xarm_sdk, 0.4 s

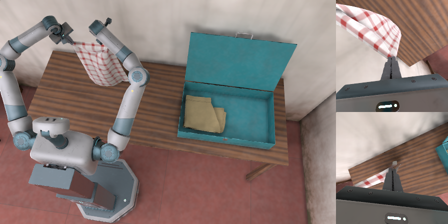R 721 -87 1331, 35 1 -94, -50 -84 -20, 3. L 710 157 1332, 35 0 -94, -71 66 -26, 2. Base. Camera -274 -590 2601, 42 5 -91, 14 -99 1
right.set_servo_cartesian([720.7, -87.3, 1331.3, -168.0, -16.9, -34.2])
right.set_gripper_position(17)
left.set_servo_cartesian([710.0, 157.4, 1331.9, -164.5, 13.3, -129.4])
left.set_gripper_position(15)
base.move(0.0, 0.0, 0.0)

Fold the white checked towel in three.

right.set_servo_cartesian([739.5, -91.0, 1356.7, -165.4, -19.5, -38.2])
right.set_gripper_position(0)
left.set_servo_cartesian([738.8, 156.9, 1355.8, -162.4, 16.6, -131.6])
left.set_gripper_position(0)
base.move(-0.1, 0.0, 0.0)
